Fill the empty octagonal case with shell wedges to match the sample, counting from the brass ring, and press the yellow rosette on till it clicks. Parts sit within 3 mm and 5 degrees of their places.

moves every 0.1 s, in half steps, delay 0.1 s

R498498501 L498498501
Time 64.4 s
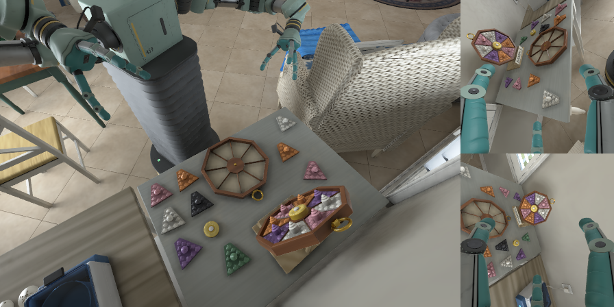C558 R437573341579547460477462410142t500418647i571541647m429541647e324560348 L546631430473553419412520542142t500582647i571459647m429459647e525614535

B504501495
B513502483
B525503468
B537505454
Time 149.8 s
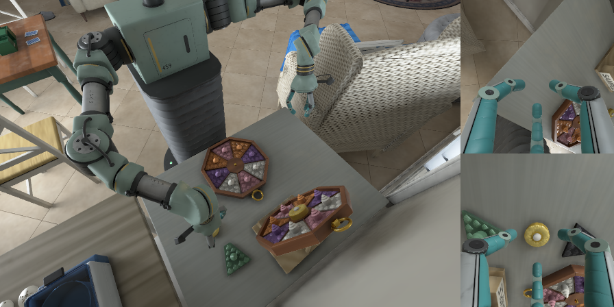C558 R477676287500600500479500598076t500454647i540523646m460523647e413600315 L567655396512593464530462412047t500531646i527484647m473484647e570584485

hold
R496498502
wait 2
R496512502t500504500i496498500m504498500
R497526504t500505500
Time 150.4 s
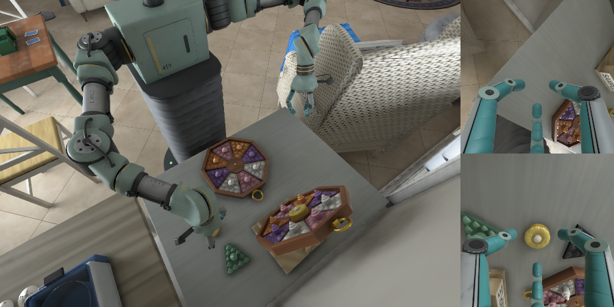C558 R476676287500600500479500598076t500454647i540523646m460523647e413601315 L567655396512593464530462412047t500531646i527484647m473484647e570584485

R497536504t500505500i496498500m504497500
R497538504500498500500t500505500i496498500m505497500
R498532501t500505500i496498500m505497500
R496524502t500505500i496498500m505497500
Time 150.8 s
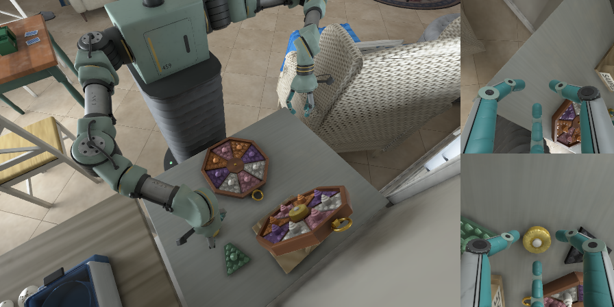C558 R476681287500600500478500598067t500459647i536521646m464521647e414604316 L567655396512593464530462412047t500531646i527484647m473484647e571584485

R496514502500500500500t500505500i496497500m505497500
R496506502t500505500i496497500m505497500
Rt500505500i496497500m505497500
Rt500505500i496498500m502499500
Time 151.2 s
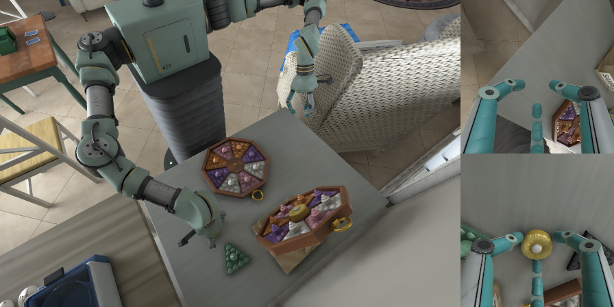C558 R476685287500600500478500598054t500465647i531518646m470517647e414606316 L567655396512593464530462412047t500531646i527484647m473484647e571584485

R498498501t500499500i496498500m500500499
Rt500506498i493496498m509495497
Rt500512496i485492495m517490494
Rt500518493i480488491m523487490
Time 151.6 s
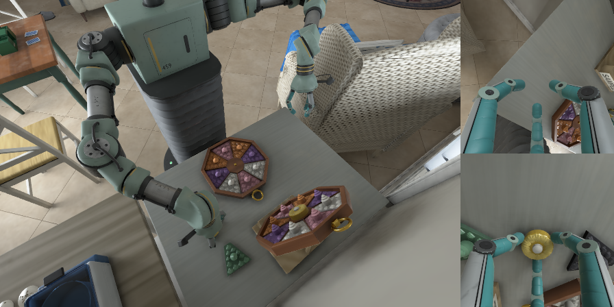C558 R476685287500600500478500598050t500467647i529517647m472516646e415606316 L567655396512593464530462412047t500531646i527484647m473484647e571584485

R496496502t500517494i480488491m521488491
R496490502
R496480502
R496462502
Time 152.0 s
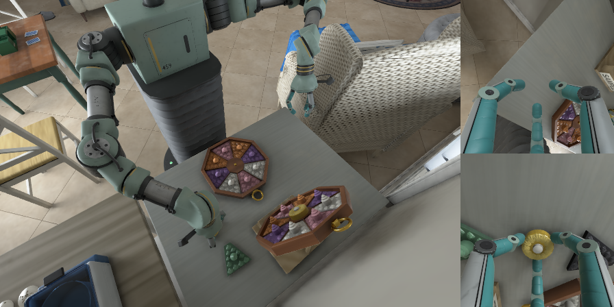C558 R476684287500600500478500598048t500469646i529516646m473516646e414606316 L567655396512593464530462412047t500531646i527484647m473484647e571584485

R498446505
R504436522
R514436547
R526450583
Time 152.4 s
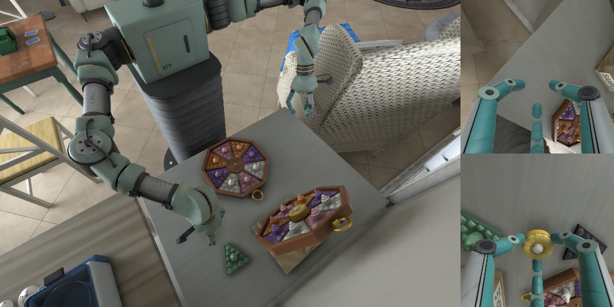C558 R477677289500600500478500598048t500469646i529516646m473516646e413602315 L567655396512593464530462412047t500531646i527484647m473484647e570584485

R538466617
R548480646
R555488662
R557494670501500502500
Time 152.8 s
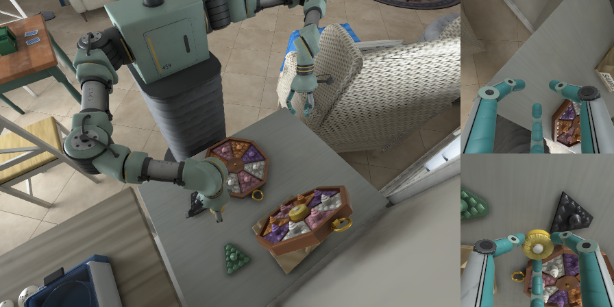C558 R483672307500600500478500598048t500469646i529516646m473516646e414598315 L566655396512593464530462412047t500531646i527484647m473484647e570584485

R558498672
R554502667
R550506656
R540514629
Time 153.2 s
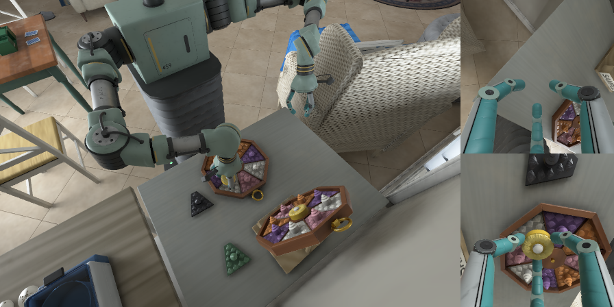C558 R493672334499600500478500598048t500469646i529516646m473516646e424599318 L567655396512593464530462412047t500531646i527484647m473484647e571584485

R530520599
R518520560
R508516531
hold
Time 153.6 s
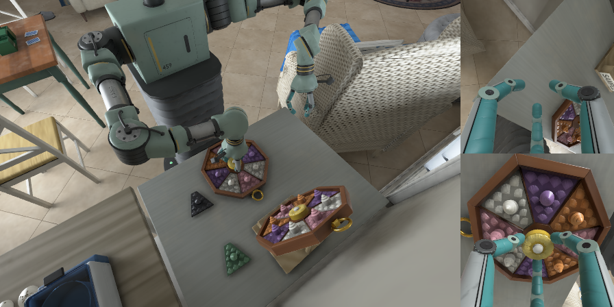C558 R498675349499600500478500598048t500469646i529516646m473516646e433602323 L567655396512593464530462412047t500531646i527484647m473484647e571584485

hold
hold
hold
R498502501
R498508501499500503500
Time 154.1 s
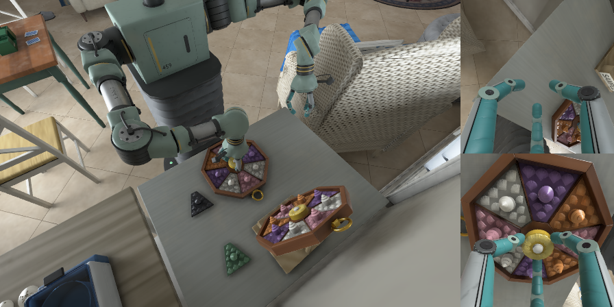C558 R498676350499600500478500598048t500469646i529516646m473516646e434603324 L567655396512593464530462412047t500531646i527484647m473484647e571584485

R498510501
R498510501
R498508501
R496508502
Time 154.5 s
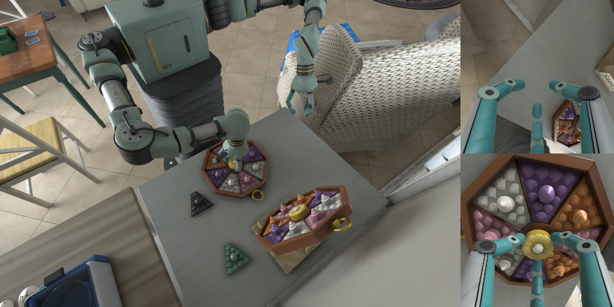C558 R498678350498600500478500598048t500469646i529516646m473516646e435604324 L567655396512593464530462412047t500531646i527484647m473484647e571584485

R496508502
R496508502
hold
R498504501
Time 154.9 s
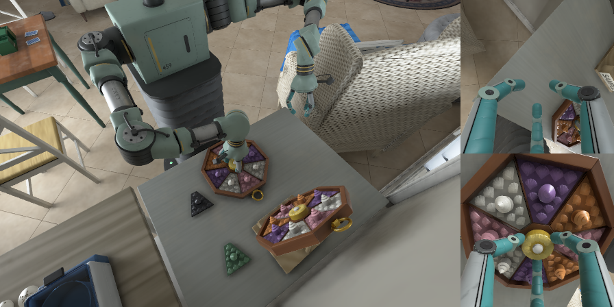C558 R498679350498600500478500598048t500469646i528516646m473516646e435605324 L567655396512593464530462412047t500531646i527484647m473484647e571584485

hold
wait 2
R498496501t500512496i484491494m515491494
R498494501t500504499i494497499m505497499
R496492502499500498500t500499500i501500500m499500500
